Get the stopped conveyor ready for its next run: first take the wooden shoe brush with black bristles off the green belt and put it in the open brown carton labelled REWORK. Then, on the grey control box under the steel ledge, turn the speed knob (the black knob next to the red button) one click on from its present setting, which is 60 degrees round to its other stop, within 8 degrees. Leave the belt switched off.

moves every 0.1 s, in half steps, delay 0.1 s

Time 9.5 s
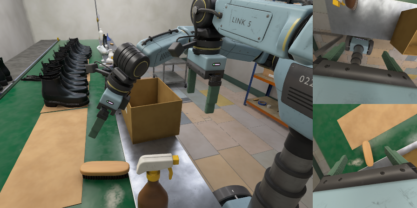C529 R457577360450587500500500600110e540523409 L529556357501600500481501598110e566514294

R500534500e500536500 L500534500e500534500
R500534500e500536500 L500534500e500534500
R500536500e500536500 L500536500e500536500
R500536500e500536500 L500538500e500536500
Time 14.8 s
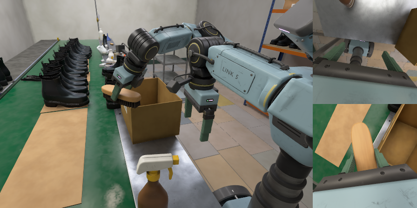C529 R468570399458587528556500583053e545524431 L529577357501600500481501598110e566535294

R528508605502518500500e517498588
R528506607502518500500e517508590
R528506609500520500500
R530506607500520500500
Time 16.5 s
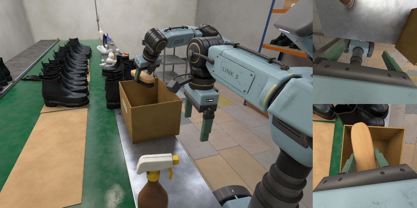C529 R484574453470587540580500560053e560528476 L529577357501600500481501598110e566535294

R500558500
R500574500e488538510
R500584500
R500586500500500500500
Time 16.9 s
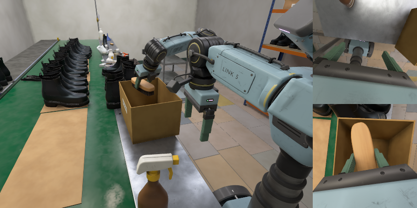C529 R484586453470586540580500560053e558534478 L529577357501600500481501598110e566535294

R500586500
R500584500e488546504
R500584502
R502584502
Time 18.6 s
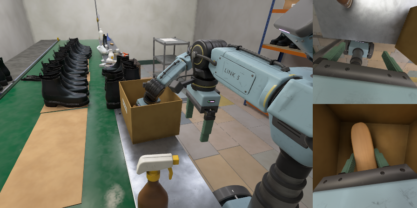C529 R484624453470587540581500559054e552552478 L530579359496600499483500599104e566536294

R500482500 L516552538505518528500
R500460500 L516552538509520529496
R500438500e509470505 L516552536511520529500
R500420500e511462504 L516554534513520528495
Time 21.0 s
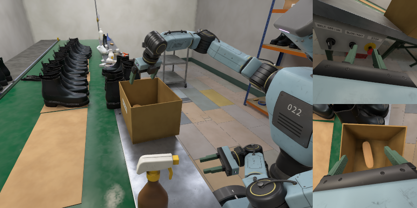C529 R484576453470586540581500559109e558534478 L549647383403524492489488599044e578613320

L499542480484480523500e564556518
L499540482485484521500e552538522
L500532486488488514500e537526518
L501522492491492508500e527516514
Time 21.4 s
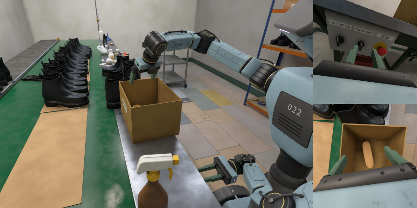C529 R484576453470586540581500559109e558534478 L549656378403505474474497597041e592627323

L501514496494496503500
hold
R500500500
hold
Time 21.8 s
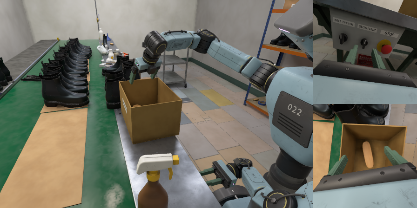C529 R484576453470586541581500559109e558534478 L550659377404500471471500596041e596629325

L496500499500500500495
L483502493e503504491
L467504485500500500496e506506485
L461504484e508508485
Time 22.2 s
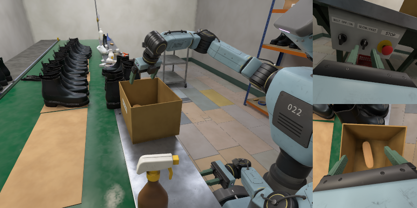C529 R484576453470586541581500559109e558534478 L547659376404500470470500596034e596629324

L463504486500500500500e506506487
L470502489e505506491
L474500492e503504493
L485500494
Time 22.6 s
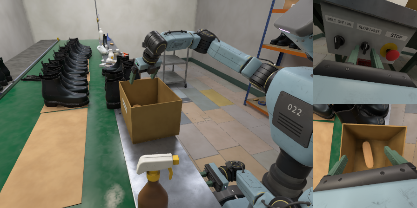C529 R484576453470586541581500559109e558534478 L539660373405500470470500595034e597630321

hold
hold
L500500500500500500466
hold
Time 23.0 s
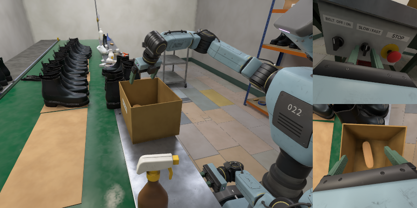C529 R484576453470586541581500559109e558534478 L538660373404500470470500596034e597631321

hold
hold
hold
hold
hold
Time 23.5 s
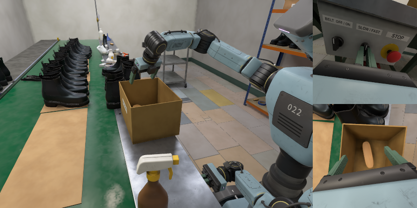C529 R484576453470586540581500559109e558534478 L538660373405500470470500595009e597630321

hold
L502500500485500496500e510506498
L502500500464500490500e522514498
L502500500442500483500
L502500500427500478500e514508498
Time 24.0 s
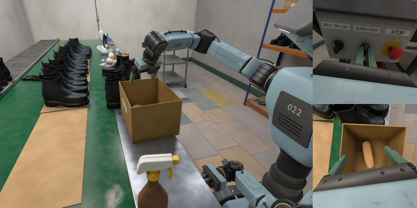C529 R484576453470586541581500559109e558534477 L538660373405500470470519594009e599632321

L502500500421500477500
L502500500423500476500
L500500500434500481500e502502500
L500500502449500484500
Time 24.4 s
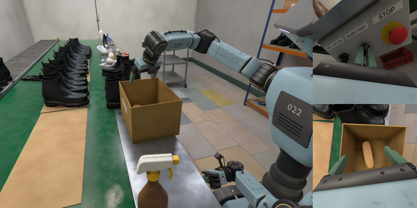C529 R484576453470586541581500559109e558534477 L538660373405500470479571567009e600632321

L500502502466500489500
L500502502479500493500
hold
hold
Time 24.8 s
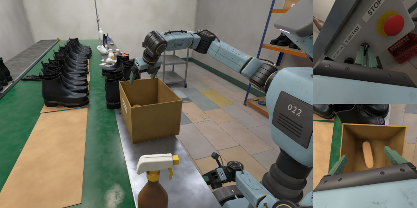C529 R484576453470586541581500559109e558534477 L538660373405500470485587548009e600632321

hold
L500500500500500500500
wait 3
L500500500500500500519
hold
hold
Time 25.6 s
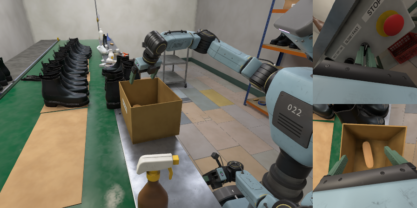C529 R484576453470586541581500559109e558534477 L538660373405500470485587547009e600632321

hold
L507500503500500500519
L526502510e523512502
L547502516502500500540e544522507
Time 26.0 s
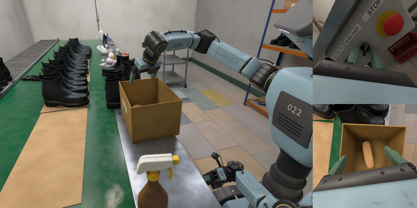C529 R484576453470586541581500559109e558534477 L538660373405500470485587547042e600633321

L564500520502500500540e560526510
L562498520500500502529e551520512
L534500511e507502507
L509500505e472488505
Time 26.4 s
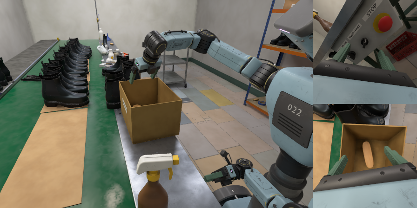C529 R484576453470586541581500559109e558534477 L551660377405500470485586548089e611637323

L498500500500500500500e460482503
L502500502500500498520e466484506
L517500505e495496505
L528500508500500500500
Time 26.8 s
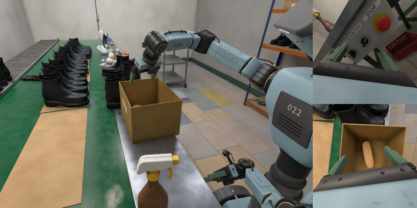C529 R484576453470586541581500559109e558534477 L552660377405500470485587548103e605634324

L519500505
hold
hold
hold
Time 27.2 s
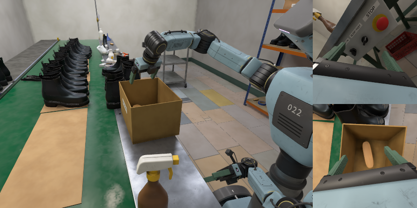C529 R484576453470586541581500559109e558534477 L556660378405500470485587548110e606635324

L500500500
hold
hold
hold
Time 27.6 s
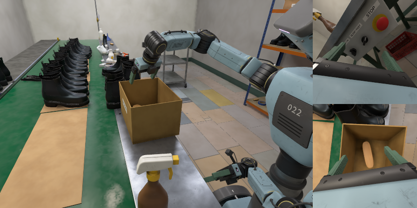C529 R484576453470586541581500559109e558534477 L556660378405500470485587548110e606635324

hold
hold
hold
hold
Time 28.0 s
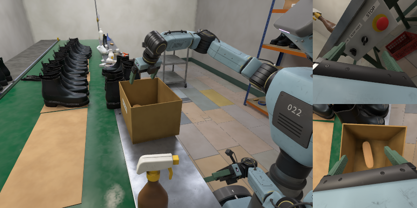C529 R484576453470586541581500559109e558534477 L556660378405500470485587548110e606635324

done
